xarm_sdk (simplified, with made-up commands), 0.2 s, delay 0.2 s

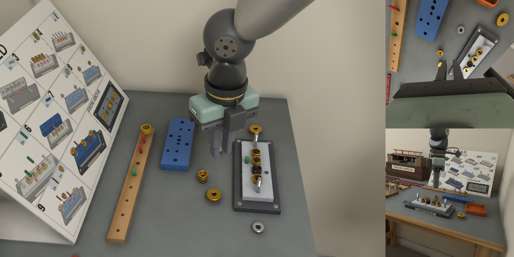R 537 -156 84, 0 0 -100, -85 -53 0, 14. Base. Camera 546 321 532, 7 -76 -64, -100 -9 0
arm.set_servo_cartesian([537.4, -156.1, 84.2, -179.8, -0.1, -57.9])
arm.set_gripper_position(112)
base.move(0.0, 0.0, 0.0)

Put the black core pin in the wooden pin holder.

arm.set_servo_cartesian([467.7, -162.0, 63.7, -180.1, 0.0, -87.7])
base.move(0.0, -0.1, 0.0)
